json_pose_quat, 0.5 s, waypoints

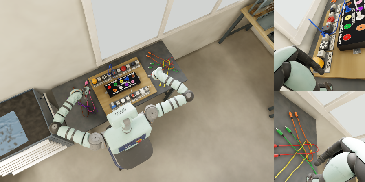R 358 -500 1061, -17 -19 -97, 77 -64 0, 11, tips 13 23 104, 13 56 105, 5 37 63. L 507 121 974, -10 -10 -99, -65 76 -1, 10, tips 13 -23 104, 13 -55 105, 6 -36 62. Base. Camera -148 141 2694, 26 -22 -94, -47 -88 7
{"right": {"position": [0.358, -0.500, 1.061], "rotation": [0.053, 0.899, 0.419, -0.118], "gripper": 0.011, "thumb": [0.013, 0.023, 0.104], "index": [0.013, 0.056, 0.105], "middle": [0.005, 0.037, 0.063]}, "left": {"position": [0.507, 0.121, 0.974], "rotation": [0.063, 0.348, -0.935, 0.029], "gripper": 0.010, "thumb": [0.013, -0.023, 0.104], "index": [0.013, -0.055, 0.105], "middle": [0.006, -0.036, 0.062]}, "base": [0.000, 0.000, 0.000]}

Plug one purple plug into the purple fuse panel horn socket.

{"right": {"index": [0.013, 0.056, 0.106]}, "left": {"position": [0.569, 0.254, 0.966], "rotation": [-0.193, 0.325, -0.923, -0.067], "thumb": [0.014, -0.023, 0.104], "index": [0.013, -0.056, 0.105], "middle": [0.005, -0.036, 0.062]}}
